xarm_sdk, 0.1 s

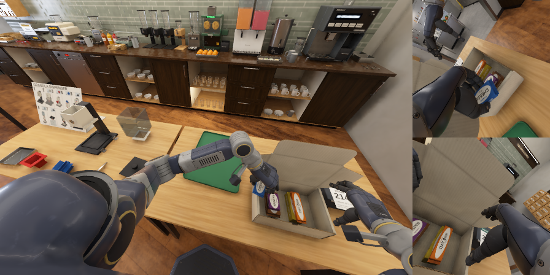R 426 -300 203, 34 3 -94, 94 8 34, 96, tips 15 -12 123, 21 106 124, 4 106 125, -13 107 122, -28 104 102. L 419 -71 151, 17 -2 -99, 14 99 0, 37, tips 15 -22 124, 21 -74 125, 4 -74 126, -12 -69 121, -28 -70 109. Base. Camera 108 31 679, 65 27 -71, 39 -92 0
right.set_servo_cartesian([425.9, -299.7, 202.8, 159.9, -0.1, 94.7])
right.set_gripper_position(850)
right.move_thumb(15.0, -12.0, 123.1)
right.move_index(21.1, 105.6, 124.2)
right.move_middle(4.0, 106.3, 125.3)
right.move_ring(-12.5, 106.7, 121.6)
right.move_little(-28.1, 104.4, 102.2)
left.set_servo_cartesian([419.2, -71.3, 151.0, 179.8, 9.7, 171.9])
left.set_gripper_position(326)
left.move_thumb(15.1, -21.9, 124.0)
left.move_index(20.6, -73.8, 125.3)
left.move_middle(4.0, -73.7, 125.7)
left.move_ring(-12.2, -69.2, 121.0)
left.move_little(-27.6, -70.3, 109.0)
base.move(0.0, 0.0, 0.0)

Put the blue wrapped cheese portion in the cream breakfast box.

right.set_servo_cartesian([426.0, -299.9, 203.0, 159.9, -0.1, 94.7])
left.set_servo_cartesian([425.8, -113.0, 150.6, 180.0, 9.8, 180.4])
left.set_gripper_position(196)
left.move_thumb(16.7, -41.7, 118.9)
left.move_index(21.1, -61.2, 122.3)
left.move_middle(4.3, -67.1, 123.1)
left.move_ring(-12.1, -68.4, 120.9)
left.move_little(-27.5, -70.2, 109.0)
base.move(-0.1, -0.1, 0.0)
